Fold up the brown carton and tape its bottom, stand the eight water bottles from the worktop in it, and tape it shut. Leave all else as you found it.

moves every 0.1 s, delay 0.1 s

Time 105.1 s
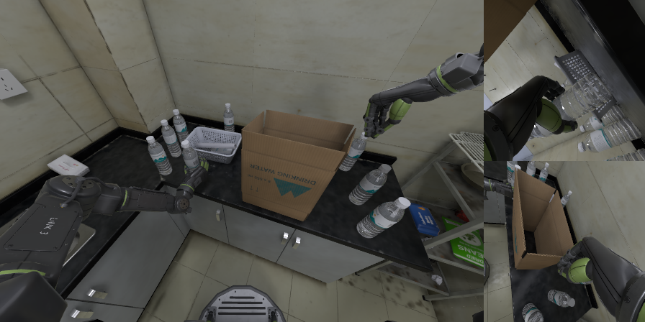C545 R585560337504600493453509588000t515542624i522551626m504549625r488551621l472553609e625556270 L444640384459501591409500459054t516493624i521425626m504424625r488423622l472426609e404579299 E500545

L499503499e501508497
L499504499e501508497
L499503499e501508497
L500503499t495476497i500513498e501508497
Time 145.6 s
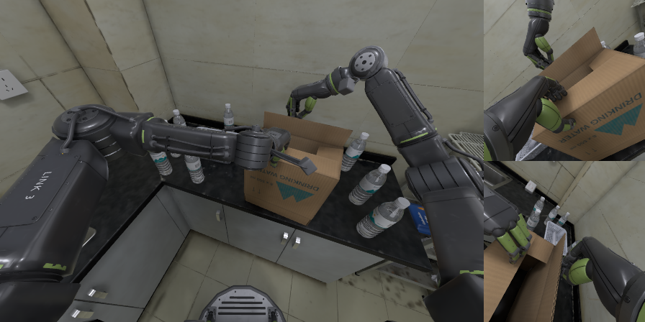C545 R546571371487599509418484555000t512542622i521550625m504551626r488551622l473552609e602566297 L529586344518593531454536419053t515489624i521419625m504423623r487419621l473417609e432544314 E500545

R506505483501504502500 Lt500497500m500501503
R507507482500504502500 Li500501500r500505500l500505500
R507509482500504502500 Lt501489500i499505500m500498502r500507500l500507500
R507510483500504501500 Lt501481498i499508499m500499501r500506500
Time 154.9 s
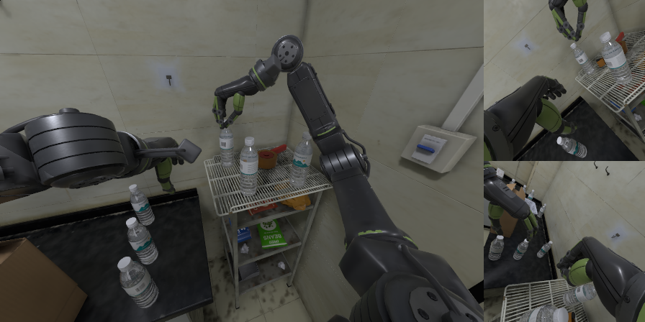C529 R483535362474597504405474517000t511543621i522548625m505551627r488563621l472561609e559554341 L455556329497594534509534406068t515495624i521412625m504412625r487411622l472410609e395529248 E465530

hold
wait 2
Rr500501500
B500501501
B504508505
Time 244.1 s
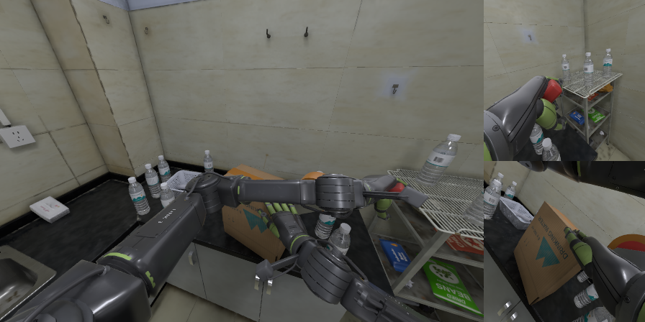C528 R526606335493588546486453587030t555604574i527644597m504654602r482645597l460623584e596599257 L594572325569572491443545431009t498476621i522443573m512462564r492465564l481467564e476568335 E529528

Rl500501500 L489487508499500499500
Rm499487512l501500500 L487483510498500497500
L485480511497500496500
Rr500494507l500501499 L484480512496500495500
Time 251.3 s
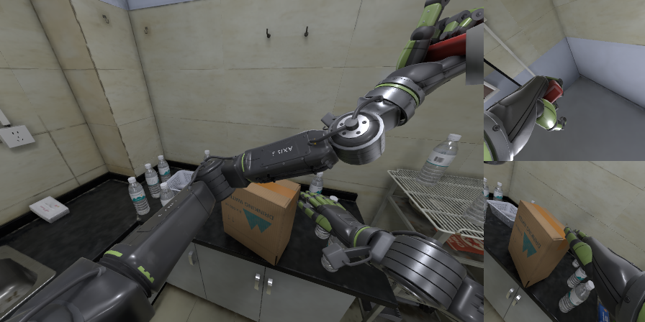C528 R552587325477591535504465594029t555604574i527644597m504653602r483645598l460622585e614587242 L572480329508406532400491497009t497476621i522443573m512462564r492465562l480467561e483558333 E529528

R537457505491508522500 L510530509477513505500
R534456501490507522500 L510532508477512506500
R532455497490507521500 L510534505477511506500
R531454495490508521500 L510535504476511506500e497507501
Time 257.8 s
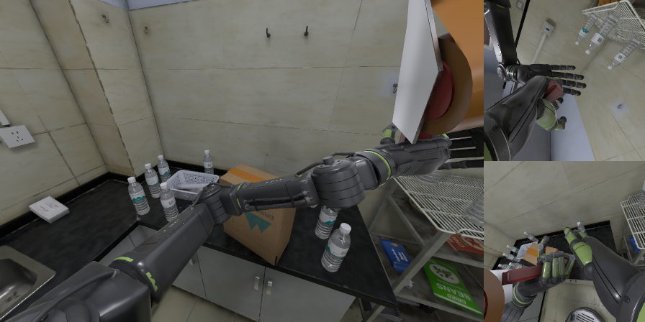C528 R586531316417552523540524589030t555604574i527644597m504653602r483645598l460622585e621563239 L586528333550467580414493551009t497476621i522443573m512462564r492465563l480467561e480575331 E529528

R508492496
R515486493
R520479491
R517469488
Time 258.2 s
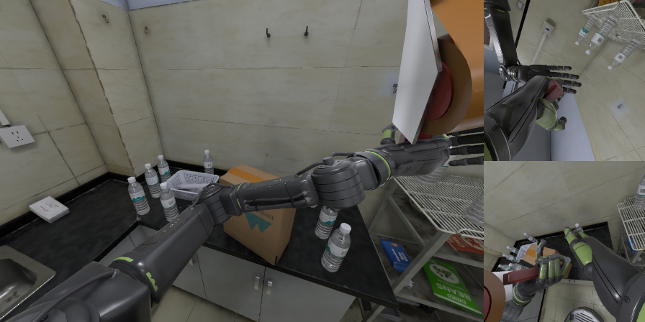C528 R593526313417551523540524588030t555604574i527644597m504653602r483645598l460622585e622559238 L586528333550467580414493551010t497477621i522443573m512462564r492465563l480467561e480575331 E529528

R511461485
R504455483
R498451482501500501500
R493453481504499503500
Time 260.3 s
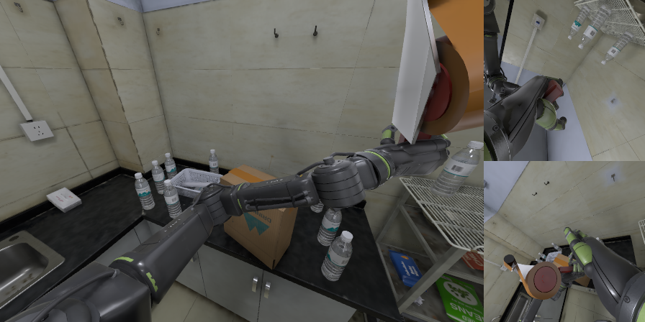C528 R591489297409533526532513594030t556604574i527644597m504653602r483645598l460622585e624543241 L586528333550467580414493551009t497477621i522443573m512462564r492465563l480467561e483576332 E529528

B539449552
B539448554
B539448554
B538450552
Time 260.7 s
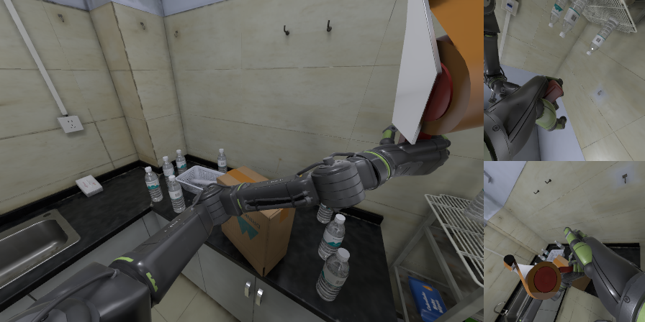C528 R591490297409532526532513594030t556604574i527644597m504653602r483645598l460622585e623543241 L586529333550467580414493551009t497477621i522443573m512462564r492465563l480467561e481576332 E529528

B535453548
B531458543
B526464536
B521472528
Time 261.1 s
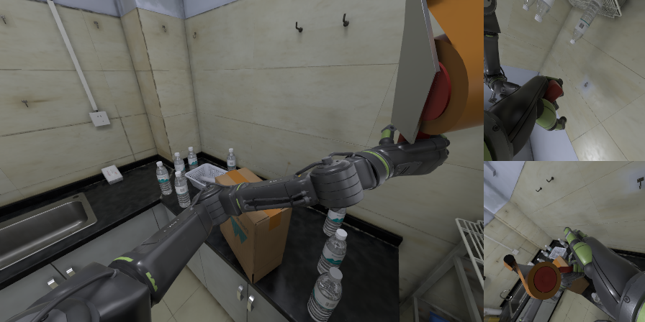C528 R590490297409532526532513594030t556604574i527644597m504653602r483645598l460622585e621543240 L585529333550467580414493551009t497476621i522443573m512462564r492465563l480467561e479575332 E529528

B514481519
B507490510
hold
hold
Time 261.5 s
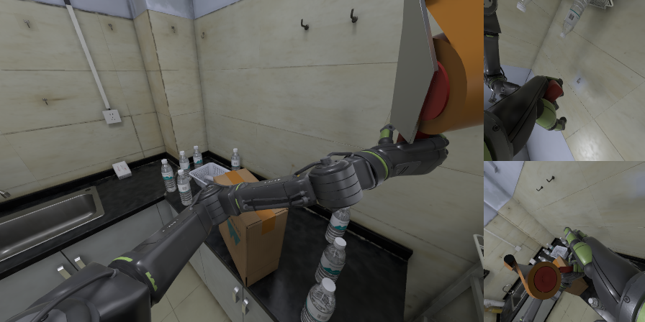C528 R589489297409532526532513594030t556604574i527644597m504653602r483645598l460622585e618543238 L584529333550467580414493551010t497477621i522443573m512462564r492465563l480467561e478575331 E529528

hold
hold
hold
hold
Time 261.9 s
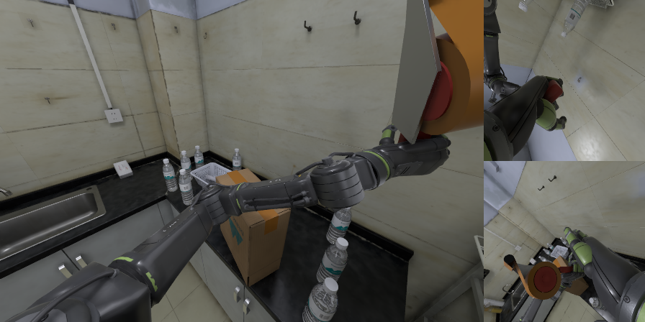C528 R590489297409533526532512594030t556604574i527644597m504653602r483645598l460622585e621543238 L586528333550467580414493551009t497476621i522443573m512462564r492465563l480467561e481575332 E529528

hold
hold
hold
hold
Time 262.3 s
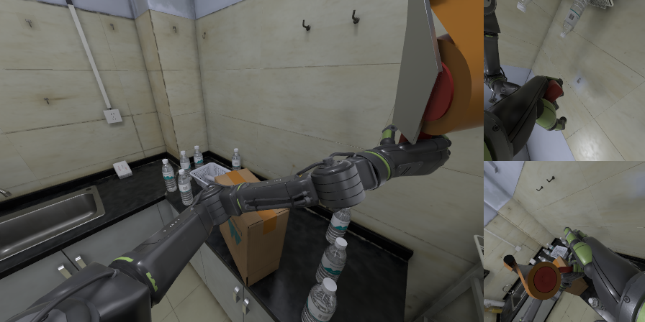C528 R590489297409532526532513594030t556604574i527644597m504653602r483645598l460622585e620543238 L586528333550467580414493551009t497477621i522443573m512462564r492465563l480467561e480575332 E529528

Rt504498501i499499501
Rt524479509i498496503m500497502
Rt529447525i496492507m500491505r501497502l502501500
Rt507415538i495489508m500486505r503491505l505500501
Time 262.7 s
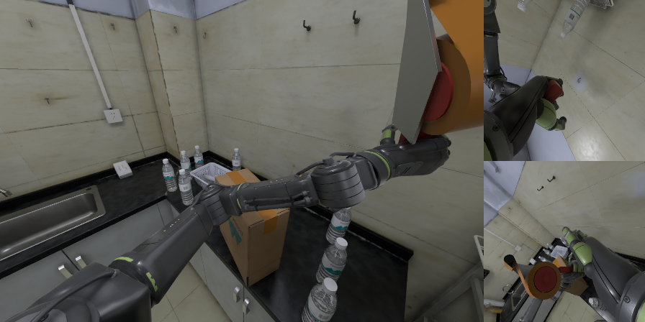C528 R590489297409533526532513594038t571592580i525640600m504651604r483644598l460623585e620543238 L586528333550467580414493551010t497477621i522443573m512462564r492465563l480467561e480575332 E529528

R498499499t464401531i496491506m500482503r504491505l508500501
Rt435413508m500488500r503491503l507501499
Rt446449494m500494499r502496501
Rt471475488r501497501l501502498
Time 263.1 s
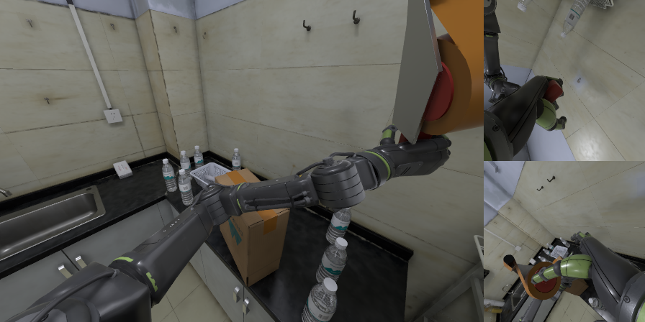C528 R590489297409533526532513594096t533478616i521630607m504631608r487632604l468624585e620543238 L586528333550467580414493551009t497476621i522443573m512462564r492465563l480467561e480575332 E529528

Rt492491492l501501499
Rt494497495 E494499
Rt498499498 E474494
E442486
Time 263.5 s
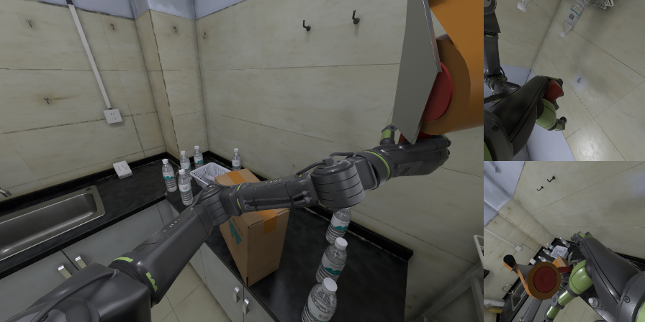C528 R590490298409533525530513594096t515464606i521630607m504631608r488631605l469625584e620543240 L584528334549467581413493549010t497477621i522443573m512462564r492465563l480467561e479575331 E528528

E408477
E380470
E364466
E362466
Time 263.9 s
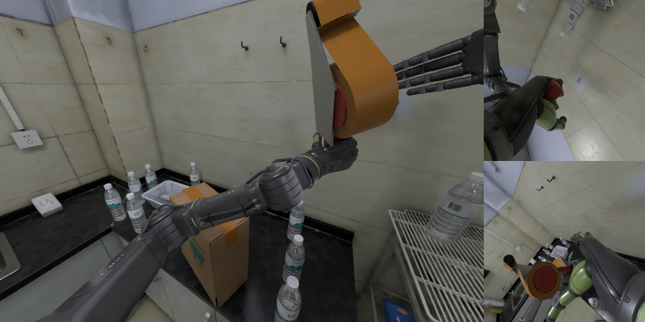C522 R556492327406533488492513599096t515464606i521630607m504631608r488631605l469625584e606545285 L537531358514467593401493512010t497477621i522443573m512462564r492465563l480467561e441578315 E505522

E374469
E399475
E434483
hold
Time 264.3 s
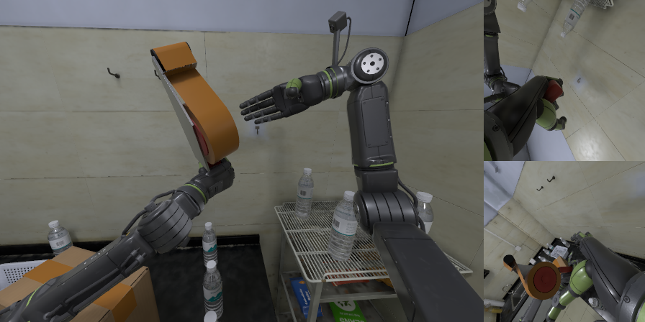C515 R499494342425533443443513581096t515464606i521630607m504631608r488631605l469625584e564548330 L467533359465467588408493461009t497476621i522443573m512462564r492465563l480467561e406580274 E475515

hold
hold
hold
hold
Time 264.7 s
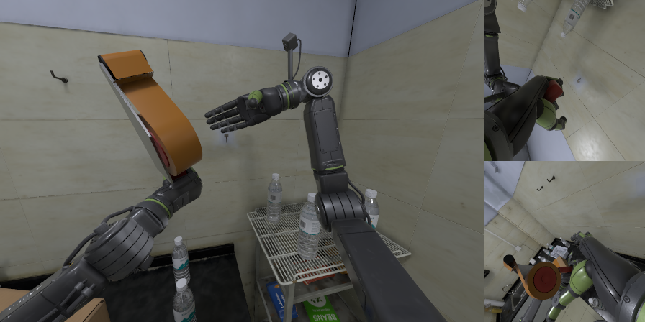C513 R490495341430533437437513577096t515464606i521630607m504631608r488631605l469625584e556549335 L457534356458467585411493454009t497477621i522443573m512462564r492465563l480467561e402581266 E471514

hold
R497500494t500502502i500497502m500497502r500497502l501499502
R493502489501499500500t500504505i500495505m500495505r500495505l501497504
R489505483503498500500r500495504
R485508478504498500500t500503503i500496503m500496503r500497503l501497503
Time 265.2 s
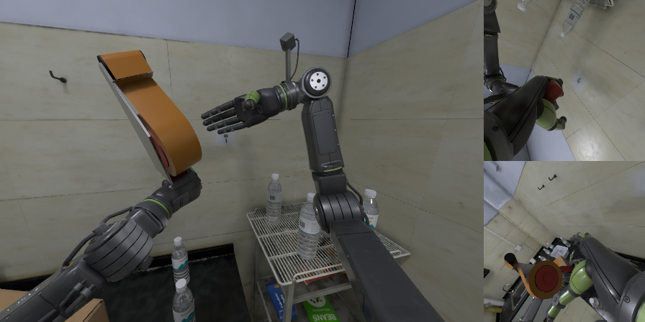C513 R488496338430534437436511576096t515467610i521626611m504626612r488626609l470622587e555550335 L457534356458467585411493454010t497477621i522443573m512462564r492465563l480467561e402581266 E471514

R483509475504498500500m500499500
R483509475503498500500t501511506i500493504m500496502
R484509477503498500500t500502501i501500500m499500500
R485508480t500507503i500496502m500497501
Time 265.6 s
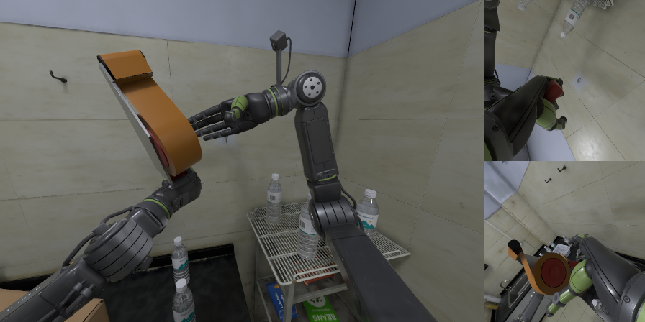C513 R481501328432537437434507575096t515474614i521621614m504623614r488625610l471620589e553554336 L457534356458467585411493454009t497476621i522443573m512462564r492465563l480467561e402581266 E471514

R485507483t500495498i500503499m500501500l500500501
R486507485
R487506486
R488505487i500501499
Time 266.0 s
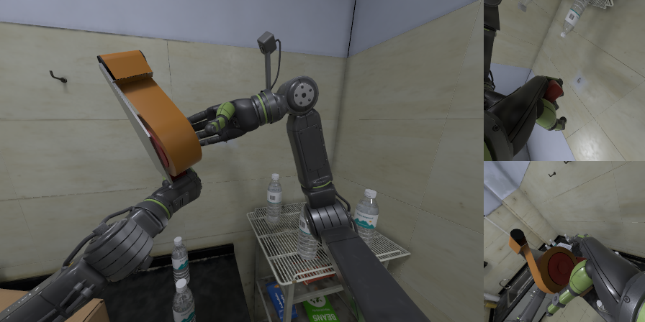C513 R475504322432537437434507575096t515470613i521624613m504624614r488625610l471620589e550556337 L457534356458467585411493454010t497477621i522443573m512462564r492465563l480467561e402581266 E471514

R491503489
R494502492
hold
hold
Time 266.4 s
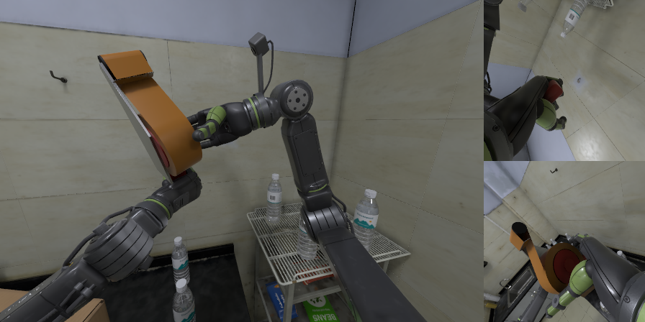C513 R472506319432537436434507575096t515469612i521624612m504624614r488625610l471620589e549557337 L457534356458467585411493454009t497476621i522443573m512462564r492465563l480467561e403581266 E471514

hold
hold
R499499498
R498500497
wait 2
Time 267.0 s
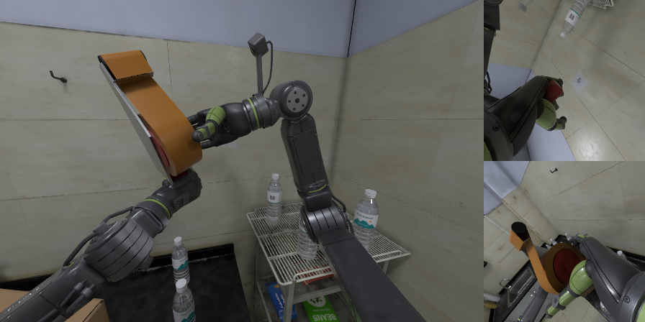C513 R472506319432537436434507575096t515469612i521624612m504624614r488625610l471620589e549557337 L457534356458467585411493454009t497476621i522443573m512462564r492465563l480467561e403581266 E471514

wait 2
Rt500504502i500495504m500496504r500494504l501496504
Rt500505503m500495504
Ri500494504m500495504r500494504l501496504
Ri500494504m500494504r500495503l500495504
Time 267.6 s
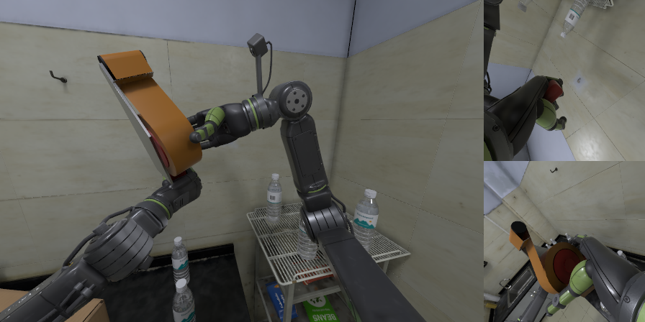C513 R472506319432537436434507575096t515473615i521620616m504620617r488620613l472617593e549557337 L457534356458467585411493454009t497476621i522443573m512462564r492465563l480467561e403581266 E471514

Rt500502501i500495504m500495504r500496503l500495504
Rt500502501i500495503m500494503r500496503l500495504
Rt500504502i500494504m500494503r500496503l500495504
Rt500504502i500497501m500494503r500495503l500495504
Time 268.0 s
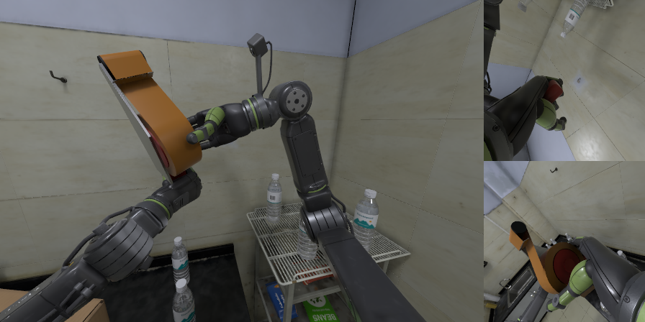C513 R472506319432537436434507575096t515476617i521613620m504613622r488614617l472610598e549557337 L457534356458467585411493454010t497477621i522443573m512462564r492465563l480467561e403581266 E471514

Rt500504503i500499500m500495503r500495503l500496503
R499499497t500504502i500498500m500495502r500495503l500494504
Rt500503502i500500499m500495501r500495502
Rt500501500i500500499m500495500r500494501
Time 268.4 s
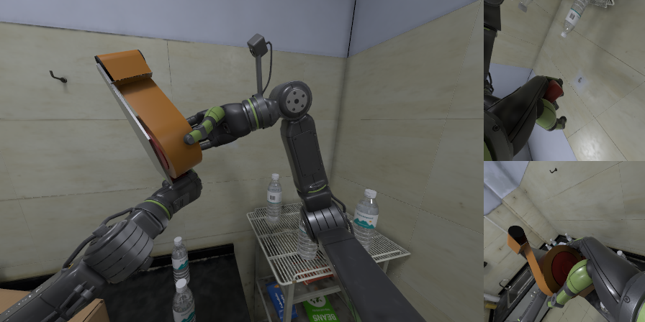C513 R472506320432537437434507575096t515480619i521612622m504606625r488608621l472604603e549557337 L458534356459466585411494454009t497476621i522443574m512462564r492465562l480467561e403581266 E471514

Ri500500499m500495500r500495500l500496502
Ri500500499m500494500r500495500
Ri500500499m500494500r500495500
Rt500508503i500491504m500498501
Rt501526506i500482506m500494501
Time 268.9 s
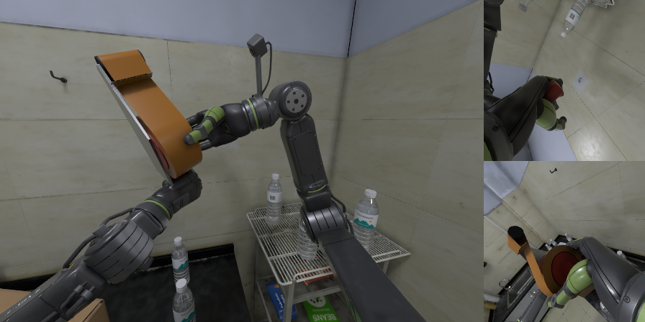C513 R471506320432537437434507575096t515480619i521611622m504600625r488599622l472600604e549557337 L458534356459466584411494454009t497476621i522443574m512462564r492465562l480467561e403581266 E471514

Rt501543505i500474506m500488500
Rt501546503i499470506m500483500l501498501
Rm500482500
Rt500542502i499470506m500481500r500499500l500497501
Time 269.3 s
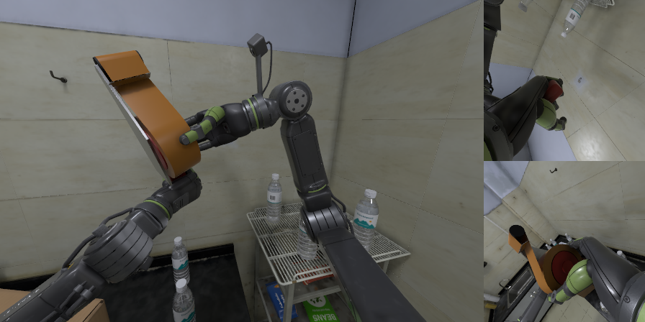C513 R472506320432537437434507575096t516487622i521609623m504603625r488599621l472599605e549557337 L457534356459466585411494455009t497476621i522443574m512462564r492465562l480467561e402581266 E471514

Rm500480500r500492501l500498501
hold
Lt497506501i500502504m500503505r500502506l501500506
Rt498542501r500494501 Lt495509502i500501505m499500510r500499510l501497510
R499499497 Lt497502503i502496508m499499511r499499511l500497510
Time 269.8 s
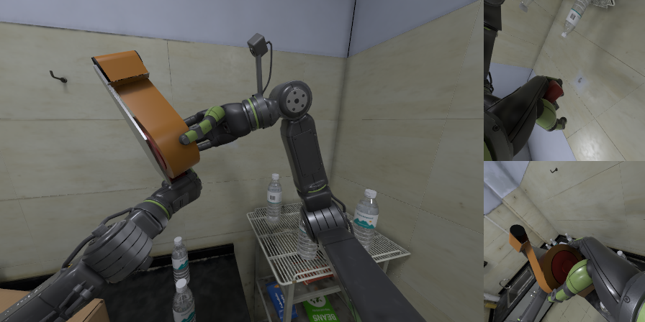C513 R472506319432537436434507574096t516487622i521610623m504604625r487598622l472599605e549557337 L457534356459467585411494455013t495482622i522444577m511464569r492467568l480467567e402581266 E471514

Lt499496502i502495508m498498512r498497511l498497510
Lt502493501i501494507m498497511r498496511l498495510
Lt498506499i501493507m496496512r498495511l499494510
Lt494522495i500492507m496494512r499494511l500493509
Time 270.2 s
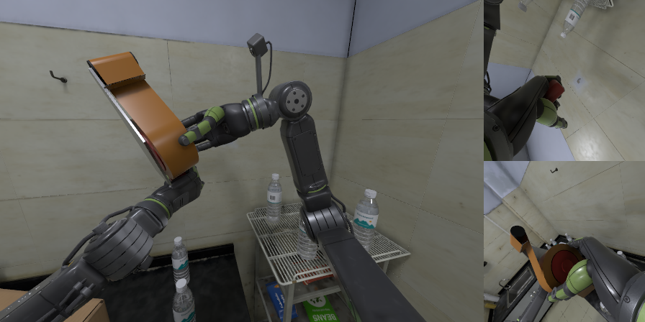C513 R471506319432538437434506575096t516487622i521611622m504605625r487600622l472599605e549557337 L457534356458468585411493454021t495484624i524436587m508460585r490462583l478461580e402580266 E471514

Rt498541501i499467507m501476500r502492501 Lt492532490i498494506m497493511r499493511l500492509
Lt494530489i497499505m498492511r499491510l499491508
L500499498501500500500t496508496i498505503m499490510r500490510l499492507
Lt498491502i499507503m499489510r500489509l500494506
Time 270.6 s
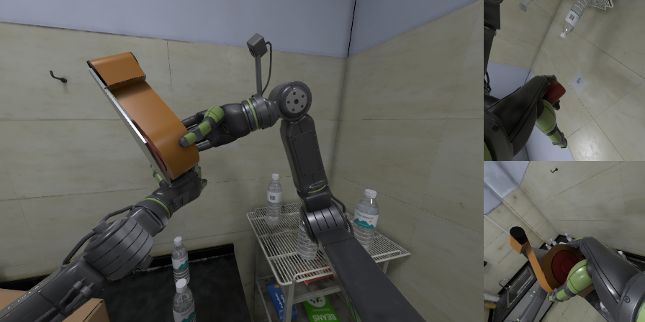C513 R471506319432538437434507575096t514489623i521611622m504605625r487600622l472599605e549557337 L457534356458467585412493454060t486516615i522433595m505450600r489451597l477450591e403581266 E471514

Lt499485504i500507503m499488509r500488509l500496505
Li500506503m500487509r500487508l501496504
Rl499499501 L499499498t500495501i500504503m500486507r499486507l501496504
Li500501504m500487506r499489506l500496504
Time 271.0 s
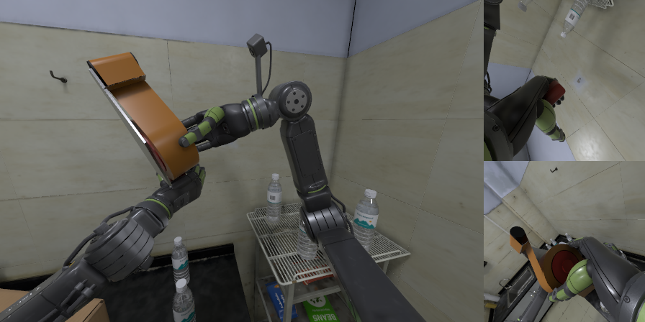C513 R471506319432537436434507575096t514487622i521611622m504605625r487600622l472599605e549557337 L457534356458467585411493454049t485502619i522441599m504434612r488435609l477445598e403581266 E471514

Li500499504m500490505r500492505l500496504
Rt500539502i499466507 L499498498i500499504m500494504r500494504l500496503
Li499499504m500495504r500495504l500496503
L499499498i499498504m500496504r500495503l500496503
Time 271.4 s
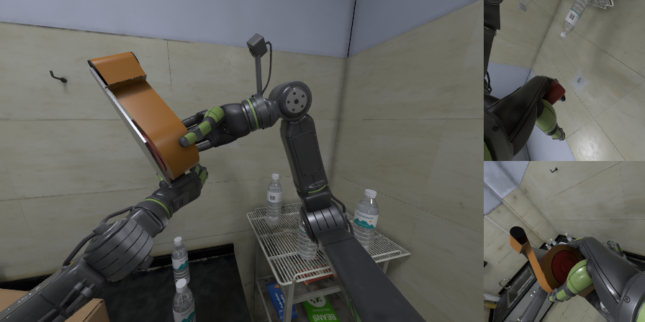C513 R471506319432537436434507575096t514488622i521610622m504604625r488599622l472598606e549557337 L457534356458467585411493454055t485501619i521440605m504423618r488425615l477439603e403581266 E471514

Li500498504m500496503r500495503l500496503
L499499498i500498504m500496503r500495503l499496503
Li500497504m500495503r500495503l499496502
Li500497504m500495503r500495503l499495502
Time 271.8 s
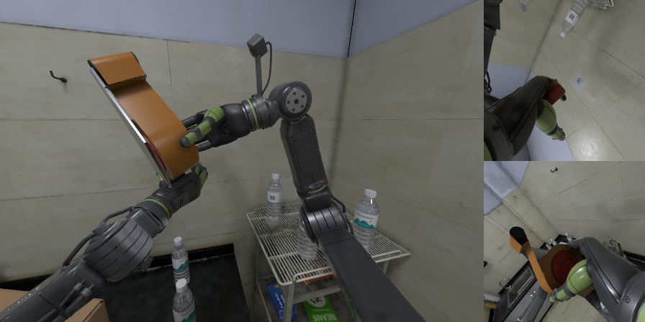C513 R471506319432537436434507575096t514486622i521610622m504605625r488600622l472598606e549557337 L457534356458467585412493454060t485501619i521437610m504417623r488418619l476434607e402581266 E471514

Li500497504m500496502r500495502l500495502
Li500497504l500496502
Li500497504l500495501
Rt502538502r501492501l498500500 Li500496503l499495501
Li500496503l499495501
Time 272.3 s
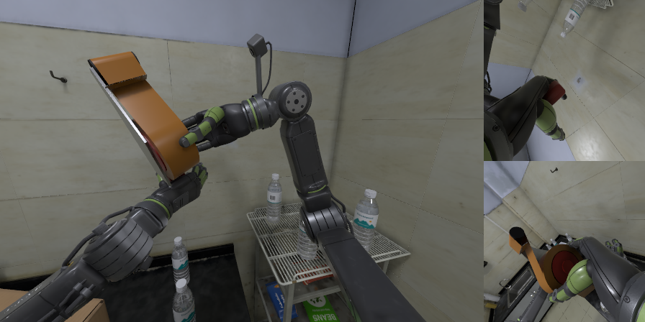C513 R471506319432537436434507574096t513487622i521610623m504604625r488599622l472598606e549557337 L457534356458467585412493454064t485501619i521432616m504413625r488413621l476426609e402581266 E471514

Li500495503l499495501
Li500496503l499495500
Li500496503l499495500
Li500496502l499495500
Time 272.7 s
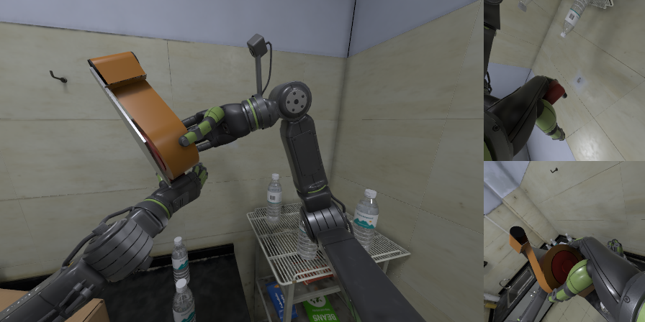C513 R471506319432537436434507575096t515488622i521610622m504604625r487599622l471597606e549557337 L457534356458467585412493454067t485501619i521426620m504413625r488413621l474420610e402581266 E471514

Rt500537502m501476500l499501499 Li500495502l499496500
Li500495502l499495499
Li500495502l499495499
Rt500537502r502492501l498502499 Li500495502
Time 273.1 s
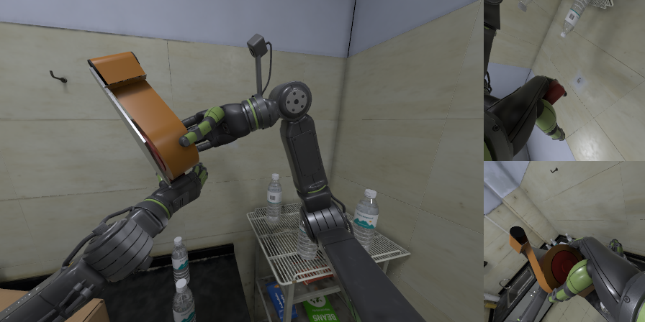C513 R471506319432537436434507574096t515486622i521610622m504604625r487599622l472597606e549557337 L457534356458467585412493454070t485501619i521420623m504413625r488413621l473413610e402581266 E471514

Li500495501l500499500
Li500496501
Lt528497506i500493501m500495501r500495500l500496499
L500499496
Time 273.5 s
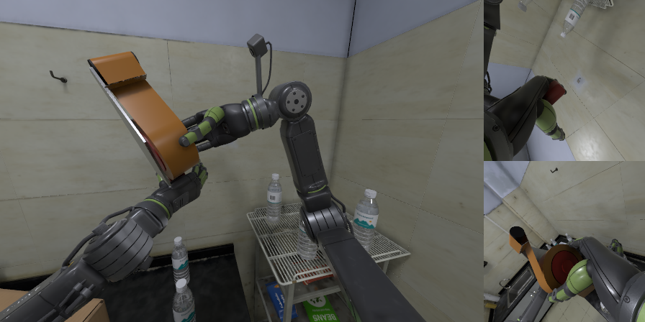C513 R471506319432537436434507575096t514488622i521610622m504604626r488599622l471597606e549557337 L457534356458467585412493454074t487501619i521413625m504413625r488413621l472410609e402581266 E471514

Rt501536502i498466507r501491501 L501500494501501500500t522497503
L503502491
L505503488l500498499
L506503486t501500500
